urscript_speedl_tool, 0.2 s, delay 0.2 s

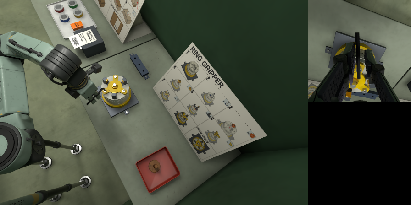R -173 611 248, 6 100 7, -77 0 64, 16. Base. Camera 760, 10 93 35, 99 -11 0

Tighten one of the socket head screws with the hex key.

speedl(in_tool([-0.001, -0.007, -0.002, -0.01, 0.00, -0.07]), a=5)
rq_move(254)
set_base([0.000, 0.000, 0.00])
